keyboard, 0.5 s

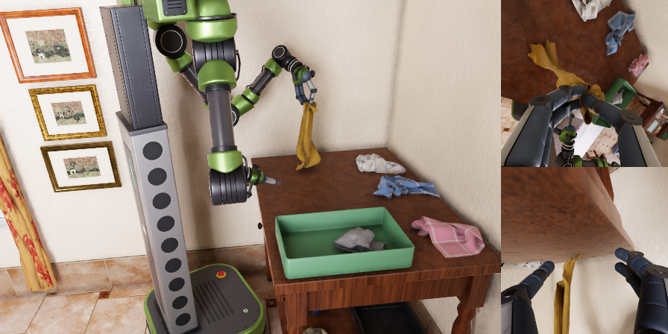R 24 718 1353, 41 56 72, -87 0 49, 89, tips 0 -54 145, 12 52 147, -12 53 146. L 220 450 1512, 27 90 -35, 56 -44 -70, 0, tips 0 5 140, 12 -7 144, -12 -7 144. Base. Camera 1542, -2 43 90, 100 5 0

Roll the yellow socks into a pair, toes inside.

R> x1 L> a19 r35 s71 k2 e12 l1
